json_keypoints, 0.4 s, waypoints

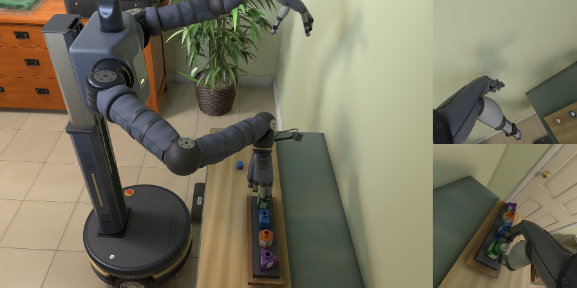R 541 -342 106, 1 0 -100, -5 -100 -1, 20, tips 15 29 124, 24 65 125, 6 63 125, -10 42 56, -22 42 51. L 625 76 451, 0 0 -100, -100 0 0, 96, tips 15 12 123, 21 -106 124, 4 -106 125, -13 -107 122, -28 -104 102. Base. Camera 399 -1105 985, -1 75 -66, 100 3 2
{"right": {"points": [540.4, -342.6, 226.1, 542.5, -321.9, 106.2, 540.5, -362.1, 106.0], "thumb": [15.4, 28.6, 123.9], "index": [24.0, 64.5, 125.1], "middle": [6.4, 63.0, 124.9], "ring": [-10.4, 42.4, 56.2], "little": [-22.0, 41.8, 51.0]}, "left": {"points": [625.1, 76.0, 570.5, 567.1, 76.0, 450.6, 683.1, 76.1, 450.5], "thumb": [15.1, 12.0, 123.1], "index": [21.1, -105.7, 124.2], "middle": [4.0, -106.2, 125.3], "ring": [-12.5, -106.9, 121.5], "little": [-28.1, -104.4, 102.2]}, "base": [0.0, 0.0, 0.000]}

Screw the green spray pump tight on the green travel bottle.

{"right": {"points": [541.4, -341.2, 226.0, 549.5, -331.1, 106.1, 534.4, -351.0, 106.0], "thumb": [16.3, 35.5, 122.5], "index": [23.0, 61.1, 124.3], "middle": [5.9, 60.7, 124.0], "ring": [-10.7, 42.6, 55.9], "little": [-21.6, 41.8, 50.9]}, "left": {"points": [624.9, 76.4, 570.2, 566.8, 76.4, 450.2, 682.8, 76.5, 450.2]}, "base": [-0.1, 0.0, -0.001]}
